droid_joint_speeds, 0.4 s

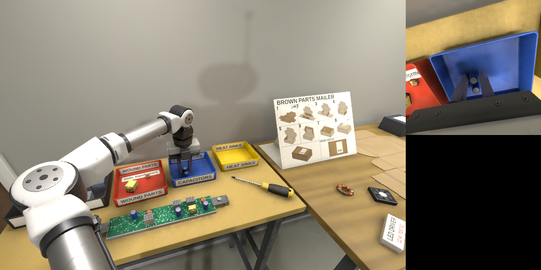R joints -40 103 89 91 77 90 125, 785 -62 875, 0 0 -100, 7 -100 0, 26. Torso joints 523. Base. Camera 258 -19 1339, 84 -18 -51, -21 -98 0

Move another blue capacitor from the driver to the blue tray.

[0.00, 0.05, -0.05, -0.03, -0.05, 0.05, 0.01, 0.73, 0.000, 0.000, 0.000, 0.000]
